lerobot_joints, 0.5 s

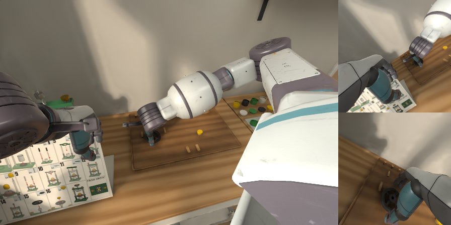R joints 104 75 -106 129 34 -85 116, 557 -409 51, 0 0 -100, 64 -77 0, 96, tips 21 0 153, 34 116 155, 9 116 154. L joints 96 21 -66 132 54 -96 57, 499 -133 295, 0 0 -100, -76 65 0, 36, tips 22 -30 153, 33 -86 155, 9 -86 154. Torso joints 453. Base. Head -52 42. Camera 181 -66 637, 46 -59 -66, -79 -62 0
{"right_j1.pos": 103.7, "right_j2.pos": 75.0, "right_j3.pos": -106.4, "right_j4.pos": 128.8, "right_j5.pos": 34.1, "right_j6.pos": -84.9, "right_j7.pos": 115.6, "right_grip.pos": 80, "right_thumb_x.pos": 21.0, "right_thumb_y.pos": -0.2, "right_thumb_z.pos": 153.1, "right_index_x.pos": 33.6, "right_index_y.pos": 115.6, "right_index_z.pos": 154.8, "right_middle_x.pos": 9.5, "right_middle_y.pos": 115.8, "right_middle_z.pos": 154.2, "left_j1.pos": 96.3, "left_j2.pos": 21.3, "left_j3.pos": -65.8, "left_j4.pos": 132.3, "left_j5.pos": 53.5, "left_j6.pos": -96.2, "left_j7.pos": 56.9, "left_grip.pos": 30, "left_thumb_x.pos": 21.7, "left_thumb_y.pos": -29.6, "left_thumb_z.pos": 152.9, "left_index_x.pos": 33.3, "left_index_y.pos": -86.2, "left_index_z.pos": 154.6, "left_middle_x.pos": 9.0, "left_middle_y.pos": -85.7, "left_middle_z.pos": 154.1, "t1.pos": 453.0, "forward.pos": 0.0, "left.pos": 0.0, "turn_left.pos": 0.0, "pan.pos": -52.0, "tilt.pos": 41.6}

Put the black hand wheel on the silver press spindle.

{"right_j1.pos": 101.9, "right_j2.pos": 74.2, "right_j3.pos": -106.8, "right_j4.pos": 127.5, "right_j5.pos": 32.4, "right_j6.pos": -83.8, "right_j7.pos": 116.7, "right_grip.pos": 58, "right_thumb_x.pos": 21.1, "right_thumb_y.pos": 14.7, "right_thumb_z.pos": 153.1, "right_index_x.pos": 33.5, "right_index_y.pos": 102.7, "right_index_z.pos": 154.8, "right_middle_x.pos": 9.5, "right_middle_y.pos": 101.7, "right_middle_z.pos": 154.2, "left_j1.pos": 96.3, "left_j2.pos": 21.3, "left_j3.pos": -65.8, "left_j4.pos": 132.3, "left_j5.pos": 53.5, "left_j6.pos": -96.2, "left_j7.pos": 56.9, "left_grip.pos": 30, "left_thumb_x.pos": 22.3, "left_thumb_y.pos": -29.6, "left_thumb_z.pos": 153.0, "left_index_x.pos": 33.3, "left_index_y.pos": -86.1, "left_index_z.pos": 154.6, "left_middle_x.pos": 8.8, "left_middle_y.pos": -85.6, "left_middle_z.pos": 153.7, "t1.pos": 453.0, "forward.pos": 0.0, "left.pos": 0.1, "turn_left.pos": 0.0, "pan.pos": -52.0, "tilt.pos": 41.6}
